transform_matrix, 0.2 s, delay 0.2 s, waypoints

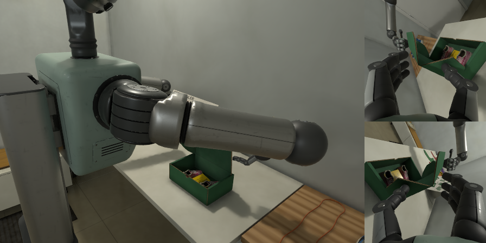R 570 -122 238, -24 93 -28, 37 36 86, 70, tips 0 -45 145, 23 43 146, 0 43 147, -23 43 147. L 558 166 241, -19 -95 -26, -39 32 -86, 70, tips 0 45 145, 23 -43 147, 0 -43 147, -23 -43 147. Base. Camera -160 -653 702, 59 71 -38, 78 -63 2
right matrix: -0.898 0.369 -0.239 0.570 -0.101 0.356 0.929 -0.122 0.428 0.859 -0.283 0.238; gripper: 0.070; thumb: 0.000 -0.045 0.145; index: 0.023 0.043 0.146; middle: 0.000 0.043 0.147; ring: -0.023 0.043 0.147
left matrix: -0.900 -0.393 -0.187 0.558 0.059 0.315 -0.947 0.166 0.432 -0.864 -0.261 0.241; gripper: 0.070; thumb: 0.000 0.045 0.145; index: 0.023 -0.043 0.147; middle: 0.000 -0.043 0.147; ring: -0.023 -0.043 0.147
base: 0.000 0.000 0.000

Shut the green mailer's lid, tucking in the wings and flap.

right matrix: -0.895 0.375 -0.240 0.559 -0.102 0.352 0.931 -0.077 0.434 0.858 -0.276 0.236; gripper: 0.069
left matrix: -0.902 -0.391 -0.185 0.555 0.059 0.314 -0.948 0.119 0.428 -0.865 -0.260 0.240; thumb: 0.000 0.044 0.145; middle: 0.000 -0.042 0.147
